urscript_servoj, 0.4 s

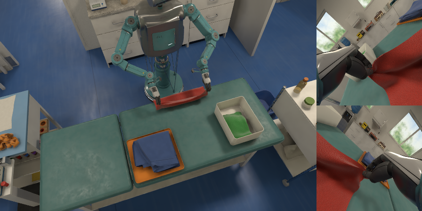R joints 68 42 -95 95 -3 -53 96, 601 -202 809, 38 0 -93, 93 0 38, 0, tips 25 46 122, 21 61 126, 4 51 123. L joints 42 37 -56 93 -3 -50 65, 610 211 811, 38 1 -93, -93 0 -38, 0, tips 10 -43 122, 17 -58 125, 4 -58 125. Torso joints 292. Base. Camera 1550 -379 2253, -54 10 -84, 28 96 -7
servoj([1.1876, 0.7343, -1.6636, 1.6597, -0.0575, -0.9272, 1.6721]) # right
rq_move(255) # right
set_thumb([0.025, 0.046, 0.122]) # right
set_index([0.021, 0.061, 0.126]) # right
set_middle([0.004, 0.051, 0.123]) # right
servoj([0.7340, 0.6416, -0.9735, 1.6275, -0.0588, -0.8762, 1.1357]) # left
rq_move(255) # left
set_thumb([0.010, -0.043, 0.122]) # left
set_index([0.017, -0.058, 0.125]) # left
set_middle([0.004, -0.058, 0.125]) # left
set_torso([0.292])
set_base([0.000, 0.000, 0.0000])

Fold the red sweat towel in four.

servoj([1.3169, 0.6591, -1.6920, 1.4930, 0.2161, -0.8292, 1.5149]) # right
set_thumb([0.020, 0.068, 0.110]) # right
set_index([0.019, 0.035, 0.115]) # right
set_middle([0.004, 0.046, 0.120]) # right
servoj([0.9042, 0.5677, -0.9992, 1.4378, 0.1799, -0.8740, 0.9686]) # left
set_thumb([0.019, -0.067, 0.110]) # left
set_index([0.020, -0.038, 0.117]) # left
set_middle([0.005, -0.048, 0.120]) # left
set_torso([0.291])
set_base([0.000, 0.000, -0.0001])
